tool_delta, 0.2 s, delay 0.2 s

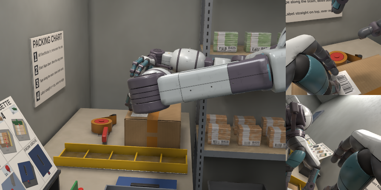R -22 368 1703, -44 68 -59, -19 -71 -67, 60, tips 21 18 153, 30 98 154, 6 98 155. L -13 494 1646, -1 84 54, 96 15 -21, 14, tips 21 -41 153, 30 -75 154, 5 -75 154. Base. Camera 660, 0 25 97, 100 -1 0

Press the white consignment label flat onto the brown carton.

R488525485500497503501t500500500i500500500m500500500 L531495497499501500515t500507500i500493500m500486502 B500500500
